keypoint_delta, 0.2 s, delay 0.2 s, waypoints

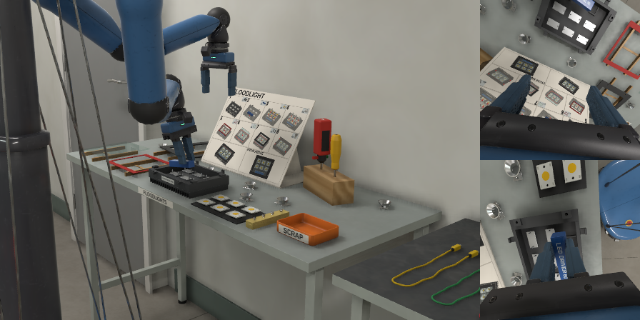R -161 450 1712, 22 97 -4, -74 14 -65, 22. L -68 265 1876, 0 100 0, -82 0 58, 94. Base. Camera 557, 0 26 97, 100 0 0

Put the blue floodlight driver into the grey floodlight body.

R474508514491503493506499506 L500500500 B500500500
